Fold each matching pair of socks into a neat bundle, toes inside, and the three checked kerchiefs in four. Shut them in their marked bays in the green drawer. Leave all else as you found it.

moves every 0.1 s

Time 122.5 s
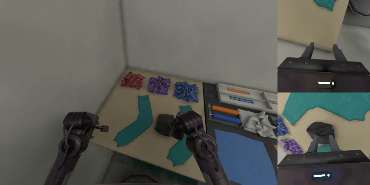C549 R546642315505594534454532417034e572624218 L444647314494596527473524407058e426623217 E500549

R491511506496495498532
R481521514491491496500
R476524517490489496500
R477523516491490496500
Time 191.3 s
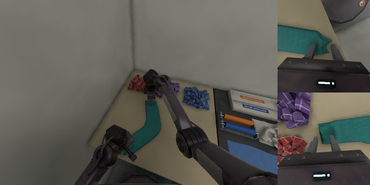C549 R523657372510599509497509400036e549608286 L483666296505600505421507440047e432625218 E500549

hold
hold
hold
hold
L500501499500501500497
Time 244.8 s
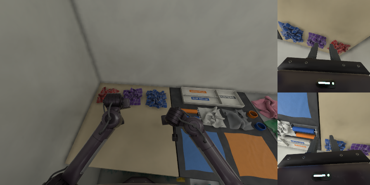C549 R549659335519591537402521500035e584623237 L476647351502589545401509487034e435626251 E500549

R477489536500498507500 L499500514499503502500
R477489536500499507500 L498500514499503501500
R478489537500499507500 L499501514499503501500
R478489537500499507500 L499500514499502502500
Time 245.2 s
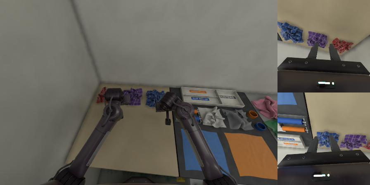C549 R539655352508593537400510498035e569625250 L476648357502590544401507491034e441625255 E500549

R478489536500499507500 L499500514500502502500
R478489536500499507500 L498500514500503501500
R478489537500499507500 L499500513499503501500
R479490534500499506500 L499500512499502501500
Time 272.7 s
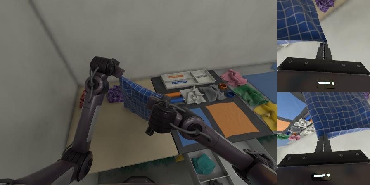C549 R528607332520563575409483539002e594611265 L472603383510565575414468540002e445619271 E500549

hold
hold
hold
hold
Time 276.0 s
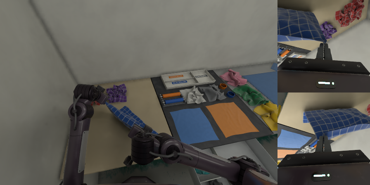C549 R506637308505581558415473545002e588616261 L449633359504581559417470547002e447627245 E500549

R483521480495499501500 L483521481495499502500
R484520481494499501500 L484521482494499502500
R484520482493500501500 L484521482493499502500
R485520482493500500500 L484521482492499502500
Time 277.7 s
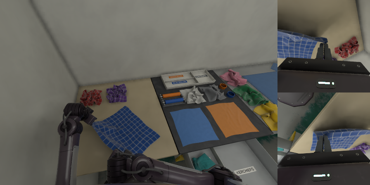C549 R486663286503594535415484550002e572624255 L429660337495594533416478550002e446628232 E500549

R502499499 L502499498
L502499499
hold
R501500499
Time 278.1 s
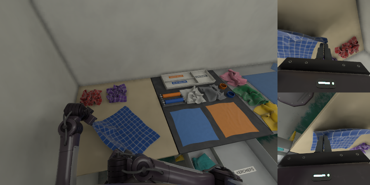C549 R486663286503594535415484550002e572624255 L430660337495594533416478550002e445628232 E500549

hold
R504497502500501500500 L505496503501501499500
R510492509e504501492 L512491511502501498500
R515488514501502500500e506501491 L517488517502502497500
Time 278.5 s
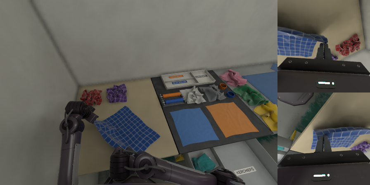C549 R489661289504594535415484551002e574624254 L433658341497594534416479551002e447628234 E500549

R516487515502502500500 L519487518502502497500
R515488515502502500500 L518487518502502497500
R515488515 L518487518502502497500
R515492515501501499500 L518491517502502498500
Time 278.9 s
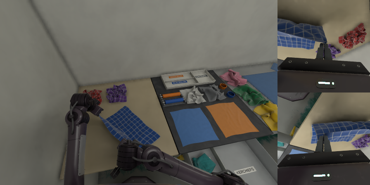C549 R495655296505593537417483553002e576624251 L441652349503593537417482553002e450628242 E500549

R516500514500501499500 L518500515
R517506514 L518506515
R517508514499500500500 L518508515
R517508514 L518507515
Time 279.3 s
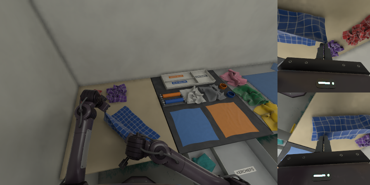C549 R503658302505593535417484553002e580623247 L449655356503593537417481553002e447627247 E500549

R517508514499500501500 L518507515
R517508513 L518507515
R517508513499500500500 L518508514
R516510513 L517511513
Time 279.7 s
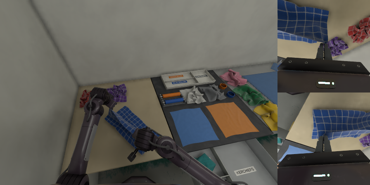C549 R510662309505594534417485554002e582623242 L457659363503593537417481553002e445626253 E500549

R514514512498501500500 L515515513499500500500
R514517512497501500500 L514518512
R514518511497500501500 L514519511499500499500
R514517511498500501500 L514519511499500500500
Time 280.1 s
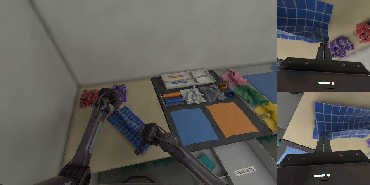C549 R516670314504595530417486555002e580624238 L463668368503594535417483553002e445624259 E500549

R514517511498500500500 L515518511499500500500
R513517511497500500500 L514520511
R511518509496500501500 L513521510
R510518508496500501500 L511521509
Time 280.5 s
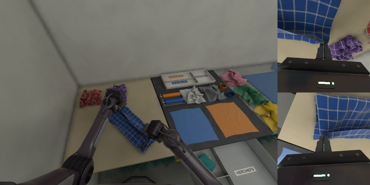C549 R521678319503597525418489555002e576625235 L469677374503594534417483553002e447622265 E500549

R510518508496500500500 L510521509500500500500
R508514506497500500500 L509516506
hold
R501500499 L501500499
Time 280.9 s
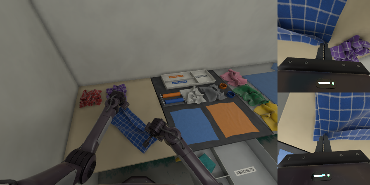C549 R524683321503598521418490556002e573626235 L472683376503594534417483554002e449620269 E500549

R500499498500500500500
hold
hold
L499499500
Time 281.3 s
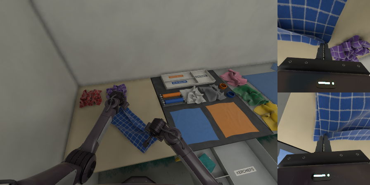C549 R524683321503598521418490556002e573626235 L472683376503594534417483553002e449620269 E500549

hold
R499499500 L499499500
L499499500
hold
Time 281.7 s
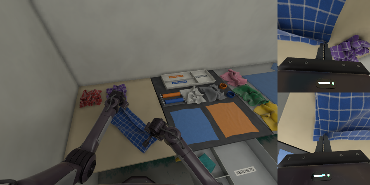C549 R524683321503598521418490556002e573626235 L471683376503594534417483553002e449620270 E500549

hold
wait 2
R500502499 L501502500
R500505499 L502504502
R500506499 L503505502
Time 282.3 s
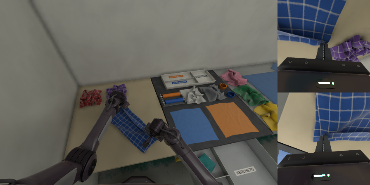C549 R524684321503598521418491556002e573626236 L472684377503594534417483554002e449619271 E500549

R500505499 L503505502
R500505498 L503505502
R500505498 L503505502
R500503499
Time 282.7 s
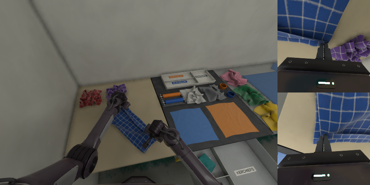C549 R524687321503598521418491556002e574626236 L473687378503594534417483554002e450618273 E500549

R500501499
hold
hold
R500499499
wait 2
R500499498 L500499498
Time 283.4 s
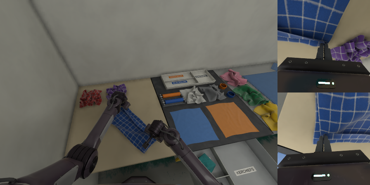C549 R524687321503598521418490556002e574626236 L473687378503594534417483554002e450618273 E500549

hold
hold
hold
R500500499500500500522 L500500499500500500522
hold
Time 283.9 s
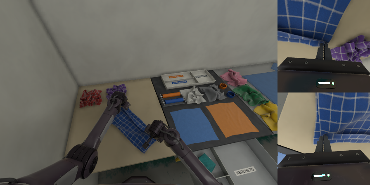C549 R524687321503598521418490556002e574626236 L473687378503594534417483553002e450618273 E500549

hold
hold
hold
hold
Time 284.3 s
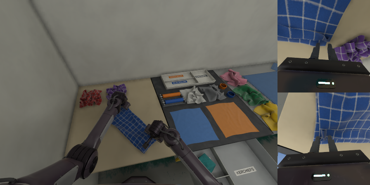C549 R524687321503598521418490556024e574626236 L473687378503594534417483553024e450618273 E500549

hold
R499499500
hold
R500499499
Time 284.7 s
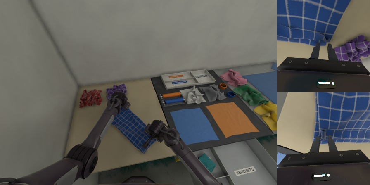C549 R524687321503598521418490556024e574626236 L473687378503594534417483554024e450618273 E500549

hold
R501499499500500500508 L500498500500500500508
R506496499 L500495505
R510493499 L500492508
R509488499 L499487505
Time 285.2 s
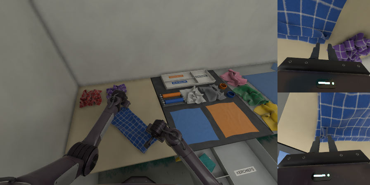C549 R527685321503598521418490556024e574626234 L474685381503594534417483554027e451617275 E500549

R506484498 L499484500
R504482498 L498482498
R503483498 L498482498
R503483499 L498483498
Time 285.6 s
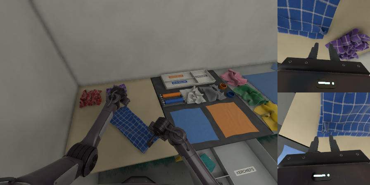C549 R529678320503598521418490556032e571626231 L473678381503594534417483553032e450617274 E500549

R503484499 L499485499
R502491499 L499490499
R501497499
hold
